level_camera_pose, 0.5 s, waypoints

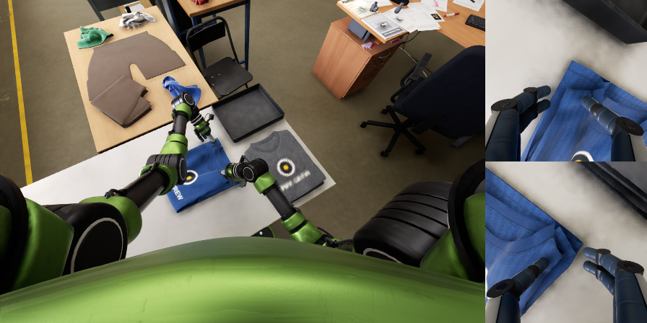R -43 839 271, -10 99 3, 93 11 -35, 50, tips 0 -34 145, 12 33 146, -12 33 146. L -179 840 483, 8 99 -7, 78 -11 -62, 46, tips 0 32 145, 12 -31 147, -12 -31 147. Base. Head -1 66. Camera 880, 0 92 40, 100 0 0
R489710318490599503593511465050t500500500i500500500m500500500 L455710371508599493578489438046t500500500i500500500m500500500 B500500500 E500500

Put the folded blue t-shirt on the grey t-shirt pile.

R489714317490599503593511465051 L454714371508599493571489430046
